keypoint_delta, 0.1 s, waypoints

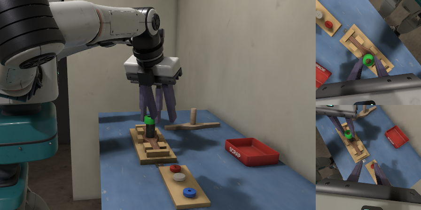R 19 209 774, 21 90 39, 88 0 -47, 45. L -18 277 976, 0 100 0, -91 0 41, 41. Base. Camera 375, 1 23 97, 100 -2 0

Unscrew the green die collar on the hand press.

R500500500500500500500500500 L500501500505500483495500516 B500500500
